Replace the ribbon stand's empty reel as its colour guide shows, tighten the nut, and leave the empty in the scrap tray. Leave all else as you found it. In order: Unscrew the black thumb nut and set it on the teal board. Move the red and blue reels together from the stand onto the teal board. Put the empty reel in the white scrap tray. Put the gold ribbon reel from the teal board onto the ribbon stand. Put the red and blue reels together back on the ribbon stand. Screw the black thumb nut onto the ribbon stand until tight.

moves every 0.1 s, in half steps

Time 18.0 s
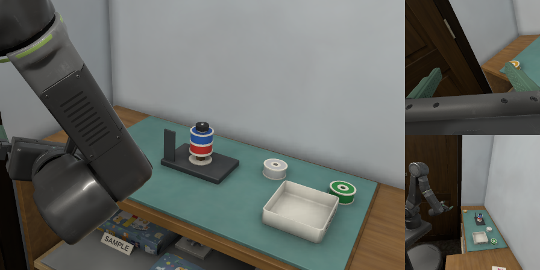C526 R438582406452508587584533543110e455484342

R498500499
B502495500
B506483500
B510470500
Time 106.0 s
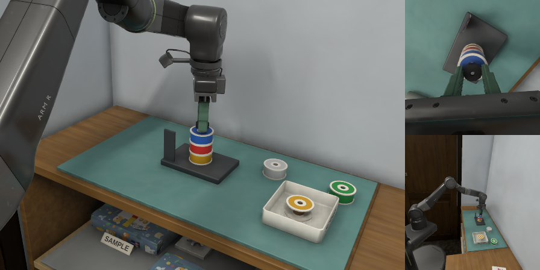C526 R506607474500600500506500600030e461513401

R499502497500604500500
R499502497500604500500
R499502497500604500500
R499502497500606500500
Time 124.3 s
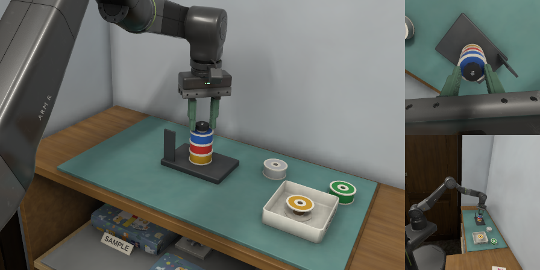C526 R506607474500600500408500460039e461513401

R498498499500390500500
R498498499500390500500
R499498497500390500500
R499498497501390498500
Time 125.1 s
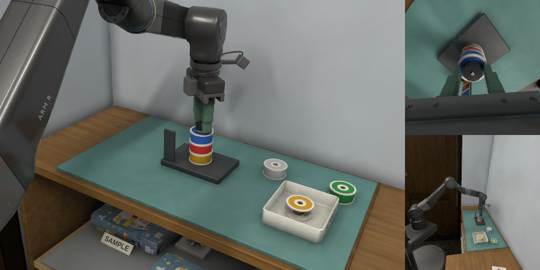C526 R506607474500600500539500408039e461513401

R499498497500436500500
hold
hold
hold
R499496497500500500461
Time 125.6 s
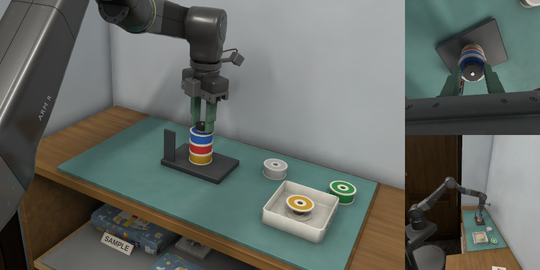C526 R506607474500600500563500423039e461513402

hold
R499498497
hold
hold
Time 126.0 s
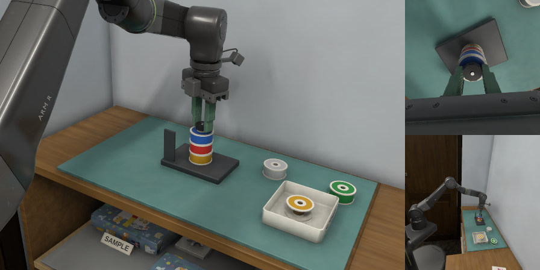C526 R506607474500600500564500423031e461513402

hold
R499498497500526500500
R499498497500570500500
R499498497500598500500
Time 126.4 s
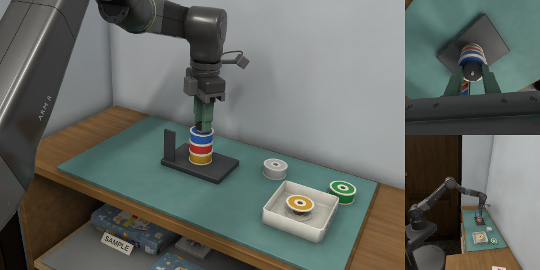C526 R506607474500600500542500409031e461513402

R499498497500608500500
R499498497500610500500
R499498497500610500500
R499498497501610498500
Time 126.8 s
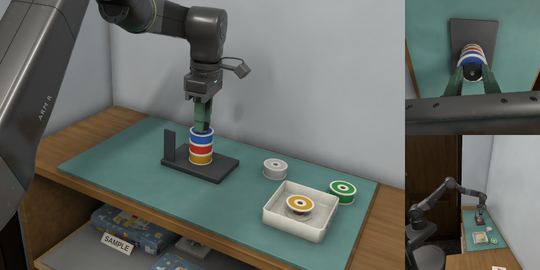C526 R506607474500600500462500407031e461513401

R499498497501610498500
R499498497500610500500
R499498497500610500500
R499498497500610500500
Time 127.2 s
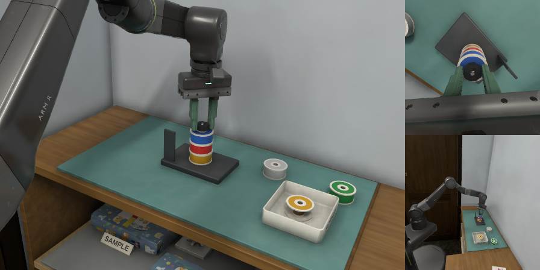C526 R506607474500600500403500476031e461513401

R499498497500608500500
R499498497500608500500
R499498497500610500500
R499498497500610500500
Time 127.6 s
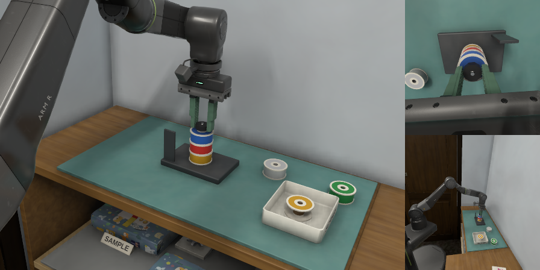C526 R506608474500600500412500547031e461513401

R499498497500610500500
R499498497500610500500
R499498497500610500500
R499498497500610500500
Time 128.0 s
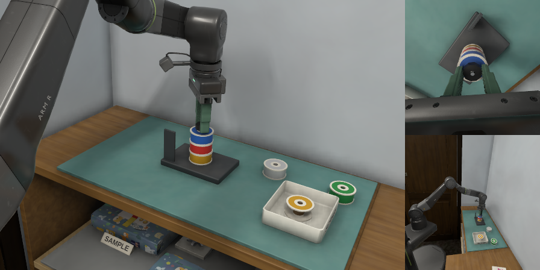C526 R506608474500600500486500599031e461513401

R499498497500610500500
R499498497500610500500
R499498497500610500500
R499498497500610500500
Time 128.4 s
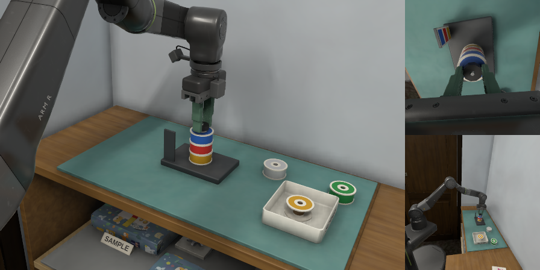C526 R506608474500600500556500583031e461513401

R499498497500610500500
R499498497500610500500
R499498497500610500500
R499498497500584500500
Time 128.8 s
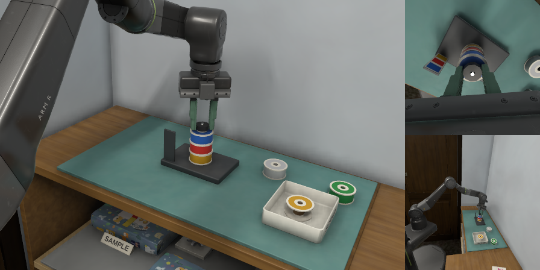C526 R506608474500600500600500506031e461513401

R499498497500540500500
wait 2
R499498497500500500510
R499498497500500500508
hold
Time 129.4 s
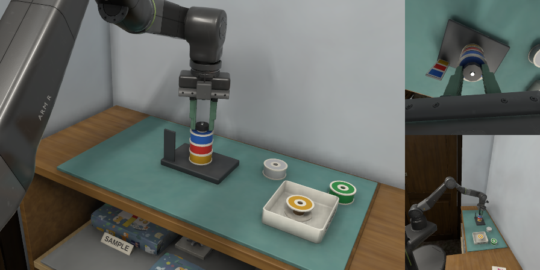C526 R506608474500600500600500496031e461513401

hold
hold
hold
R499498497500492500500
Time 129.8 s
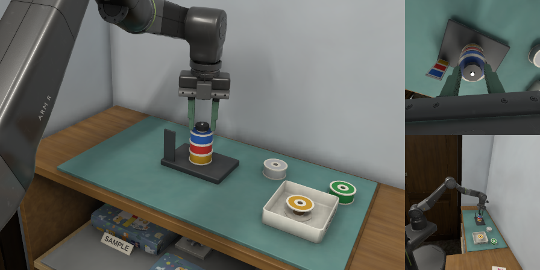C526 R506608474500600500600500497039e461513401

R499498497500454500500
R499498497500412500500
R499498497500394500500
R499498497500390500500
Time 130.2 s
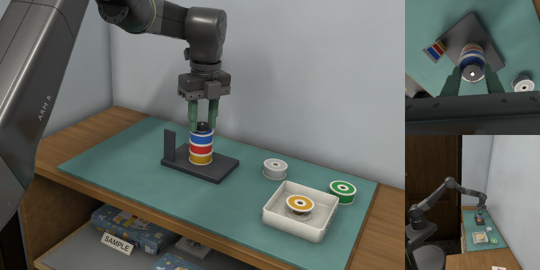C526 R506608474500600500582500558039e461513402

R499498497500390500500
R499498497500390500500
R499498497500390500500
R499498497500390500500
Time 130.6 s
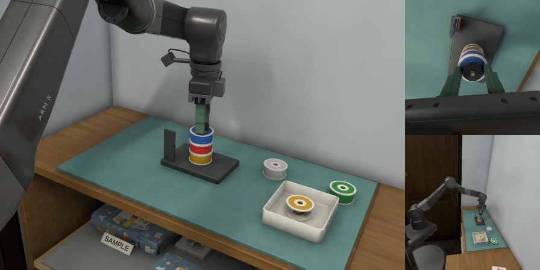C526 R506608474500600500522500598039e461513401

R498498499500390500500
R500498500500390500500
R499498497500390500500
R500498496500392500500
